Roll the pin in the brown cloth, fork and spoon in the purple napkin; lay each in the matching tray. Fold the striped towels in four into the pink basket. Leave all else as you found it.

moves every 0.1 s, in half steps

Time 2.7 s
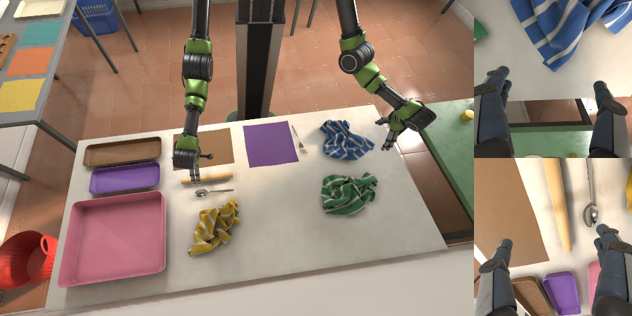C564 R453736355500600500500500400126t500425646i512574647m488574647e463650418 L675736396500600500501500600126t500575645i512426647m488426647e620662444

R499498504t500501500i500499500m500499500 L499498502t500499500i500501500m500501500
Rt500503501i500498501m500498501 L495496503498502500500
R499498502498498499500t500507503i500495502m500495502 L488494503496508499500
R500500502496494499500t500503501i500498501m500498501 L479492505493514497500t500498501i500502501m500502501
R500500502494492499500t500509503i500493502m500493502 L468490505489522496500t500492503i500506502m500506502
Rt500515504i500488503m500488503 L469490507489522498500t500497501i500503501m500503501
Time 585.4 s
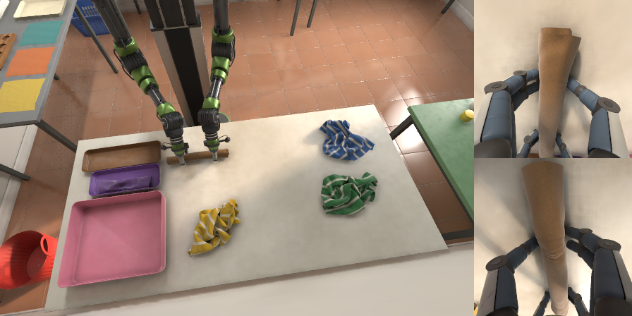C564 R429760378500600500486500599041t500470645i512528647m488528647e379681464 L469760384500600500514500401041t500530645i512472646m488472647e482682483

Rt500503500i500497500m500497500 Lt500498500i500501500
Rt500503500i500497500m500497500 Lt500494499i500505499m500505499
Rt500507499i500494499m500494499 Lt500498500i500502500m500502500
Rt500509498i500493498m500493498 Lt500492498i500507499m500506499
Rt500513496i500490497m500490497 Lt500500501i500500501m500500501
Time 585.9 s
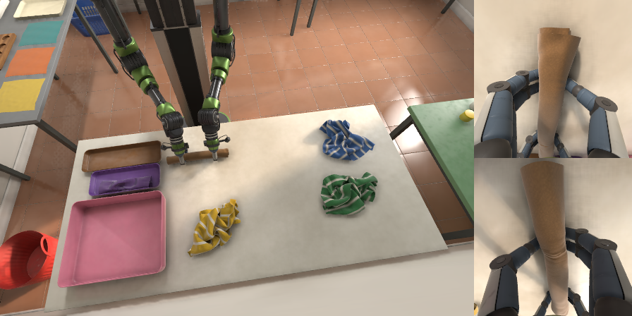C564 R429760378500600500486500599028t500477644i512522646m488523646e379681464 L469760384500600500514500401030t500524644i512476646m488476646e482682483

Ri500490498m500490498 Lt500494499i500505499m500505499
Rt500510497i500491498m500491498 Lt500489497i500508498m500509498
Rt500506499i500494499m500494499 Lt500487496i500510497m500511497
Rt500511497i500490497m500490497 Lt500487496i500510497m500512497
Rt500512496i500489497m500489497 Li500510497
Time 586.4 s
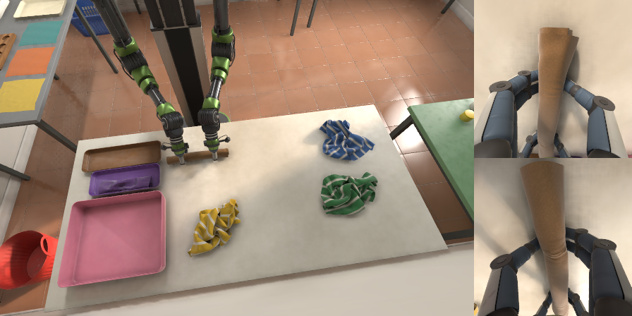C564 R429760378500600500486500599027t500478644i512522646m488523646e379681464 L469760384500600500514500401026t500521644i512478646m488478646e482682483

hold
Rt500513496 Lt500487496
hold
Rm500488497
Rt500512496
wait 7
R500492502 L500492502
R498484502 L500484502
R498472502 L500472502498500500500
R498464502500498500500 L498462502
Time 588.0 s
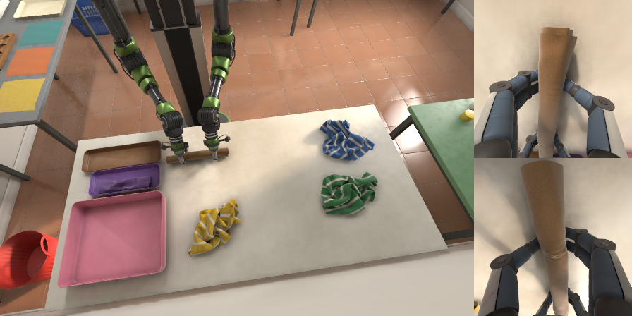C564 R429759378500600500486500599027t500478644i512522646m488523646e379681465 L469759384500600500514500401025t500520644i512478646m488478646e482682484

R498456502 L498456504m500512497
R496454504 L496452504
R495452507 L492450505i500511497
R491450507i500489497 L491450507m500512496
R487450509 L487450509
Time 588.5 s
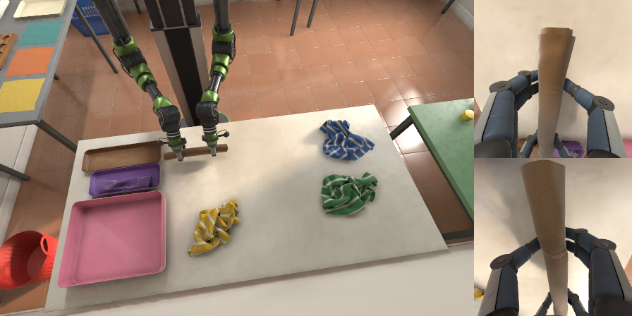C564 R428749379500600500485500599027t500478644i512522646m488522646e377681467 L468748385500600499514499401025t500520644i512478646m488478647e483682487

R483452512 L483452512
R481452514 L481452514
R481452512 L479454514
R479452512 L479454514
R479454512 L479454512
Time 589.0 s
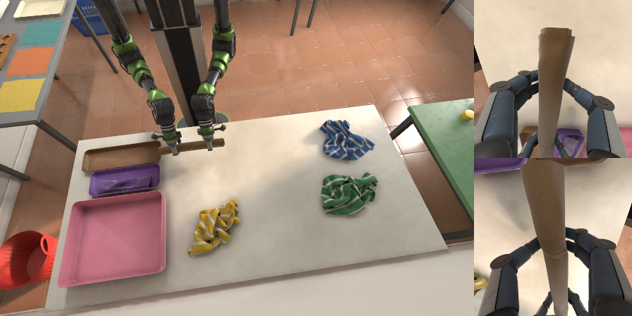C564 R425739381500600500485500599027t500478644i512522646m488523646e375682471 L464739387500600499514499401025t500520644i512478646m488478646e483682489

R479454512 L479454512
R479456512 L479454510
R477456510 L477456510
R477458508 L475456510
R475458508 L473458509
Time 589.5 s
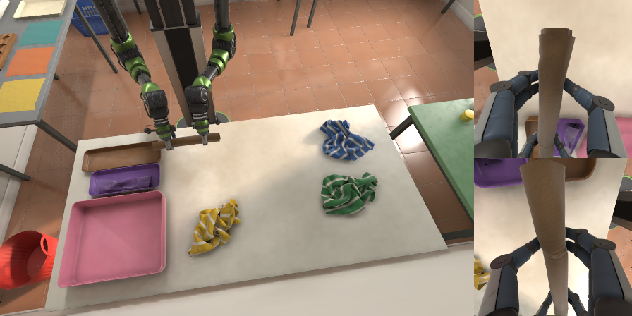C564 R420730383500600500485500599027t500478644i512522646m488523646e373682474 L460729389500600499514499401025t500520644i512478646m488478646e483682489

R473458509 L473458509
R473460509 L473460509
R473462509 L473462509
R477470508 L477470508
R482476506 L482478506
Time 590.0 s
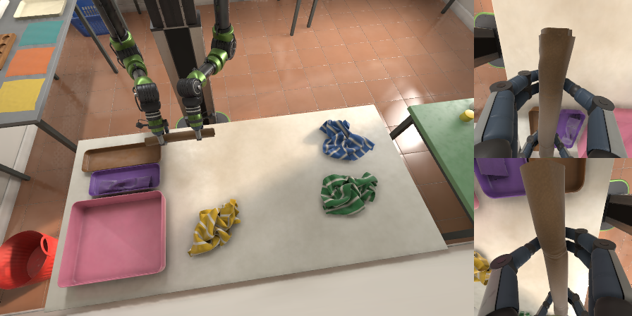C564 R415722384500600500485500599027t500478644i512522646m488522646e371682477 L455722390500600499514499401025t500520644i512478646m488478646e483682487

L488486505
hold
hold
R500498502 L500498502
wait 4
R500498504
hold
L500498504
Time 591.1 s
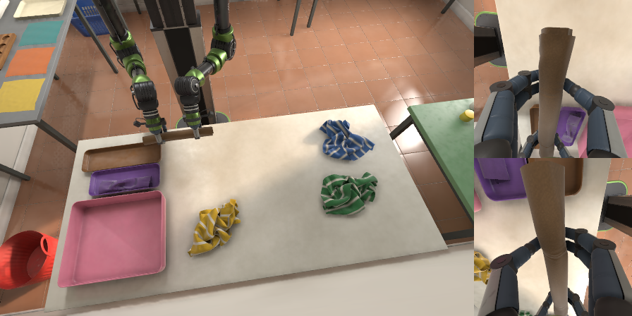C564 R413720385500600500485500599027t500478644i512522646m488522646e371682477 L453720391500600499514499401025t500520644i512478646m488478646e483682487

hold
hold
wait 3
B500498500
B500497500
R500498502 B500495500
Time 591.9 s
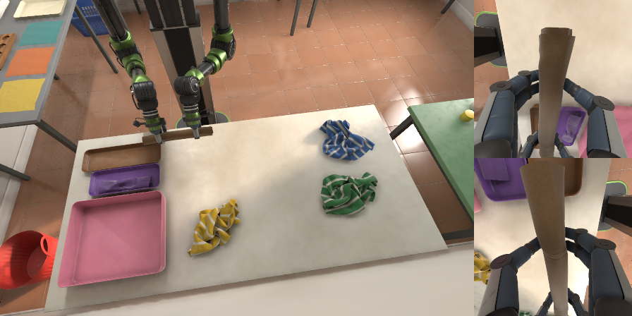C564 R413720385500600500485500599027t500478644i512522646m488522646e371682477 L452720391500600499514499401025t500520644i512478646m488478646e482682487

B500494500
B500493500
B500493500
B500492500
B500491501
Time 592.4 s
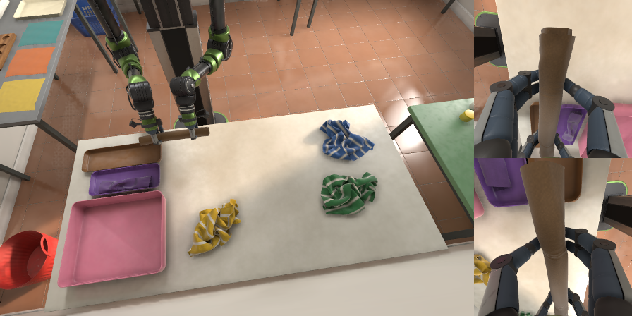C564 R409720384500600500485500599027t500478644i512522646m488522646e367682477 L448720390500600499514499401025t500520644i512478646m488478646e478682486

B500490501
B500490500
B500490500
B500489500
B500489500
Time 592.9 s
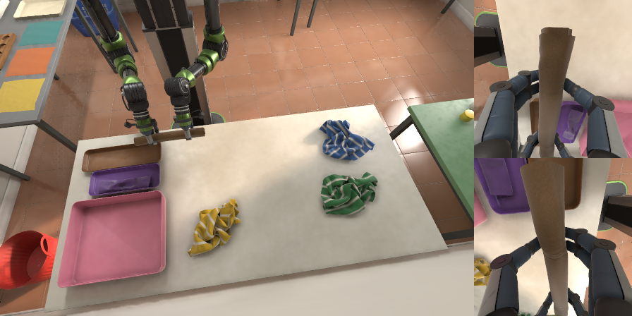C564 R403720383500600500485500599027t500478644i512522646m488522646e362682476 L443720390500600499514499401025t500520644i512478646m488478646e473682486

B500490500
B500490500
B500490500
B500491501
B500492501
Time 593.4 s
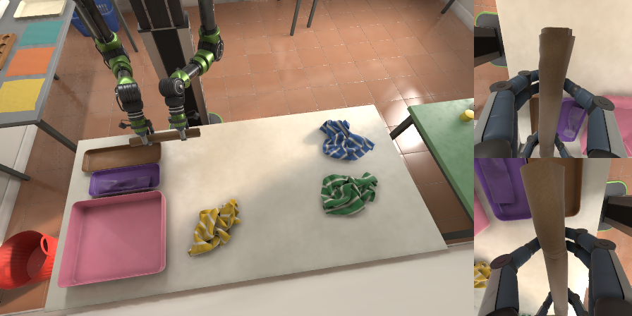C564 R398720383500600500485500599027t500478644i512522646m488522646e356682475 L438720389500600499515499401025t500520644i512478646m488478646e468682485

B500493500
B500494500
B500495500
B500496500
B500497500
